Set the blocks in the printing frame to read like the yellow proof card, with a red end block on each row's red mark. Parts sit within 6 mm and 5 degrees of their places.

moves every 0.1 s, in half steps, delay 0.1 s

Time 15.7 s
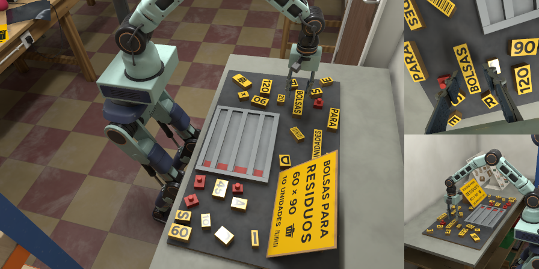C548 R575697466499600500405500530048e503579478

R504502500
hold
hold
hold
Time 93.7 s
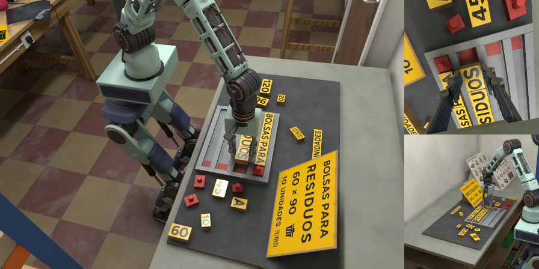C548 R517700403500600499404500529043e474567448

R500510500
R500512500
R500510500
R501506502
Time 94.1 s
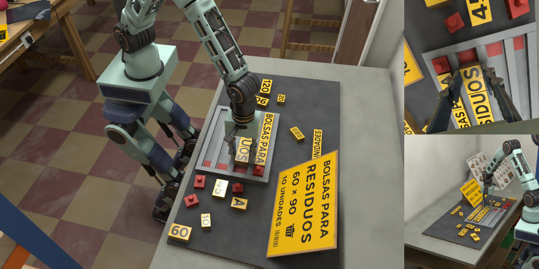C548 R517703403500600499404500529043e474568447

hold
hold
hold
R500500500500500500510
R500500500500500500507
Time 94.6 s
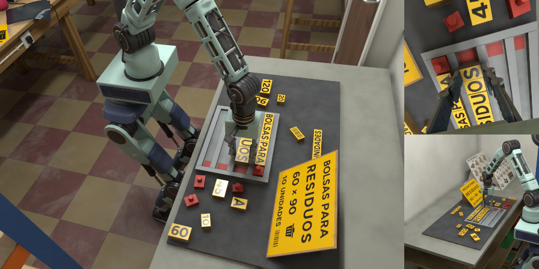C548 R517703403500600499404500529043e475569447

hold
hold
R500494500
R499486498
